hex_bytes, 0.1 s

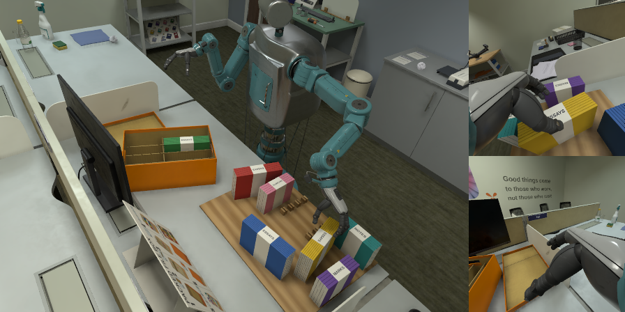R -232 800 1564, -29 70 -66, -95 -12 29, 96, tips 15 -12 123, 21 106 124, 4 106 125. L 373 911 720, -26 91 -33, -77 1 64, 63, tips 15 -8 125, 21 -86 125, 4 -86 126. Base. Camera 1862, 4 65 76, 100 -7 0

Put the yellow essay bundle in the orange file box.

8008008008008008000008008008008008008008008008007E67FE857800800800558800800800800800800800800800800800800
